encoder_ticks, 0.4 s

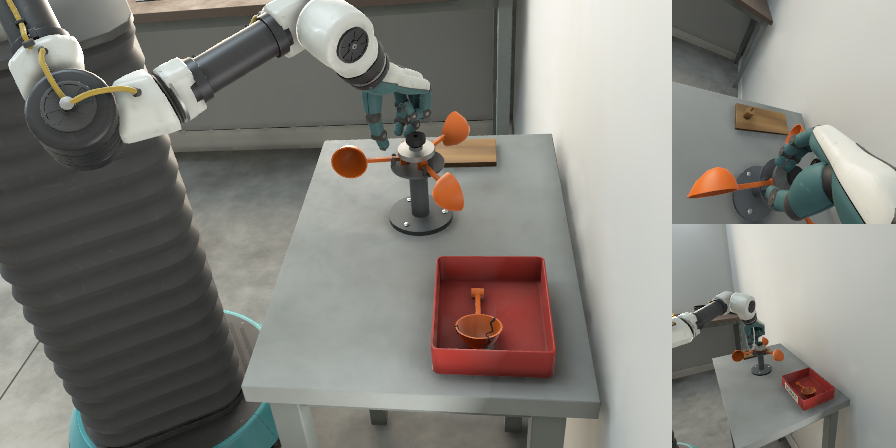R joints 1 46 105 57 -66 -17, 444 -384 148, 0 0 -100, 89 45 0, 26, tips 19 28 125, 24 68 125, 6 69 126, -10 40 66, -21 39 59. Torso joints 451. Base. Camera 111 -1187 635, 22 78 -59, 93 -36 -13
2059,2570,3246,2697,1300,1857,26,19,28,125,24,68,125,6,69,126,-10,40,66,-21,39,59,451,0,0,2048

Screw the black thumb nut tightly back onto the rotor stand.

2154,2580,3107,2818,1247,1648,27,15,26,125,23,67,125,6,67,125,-10,41,66,-21,39,59,451,0,0,2048
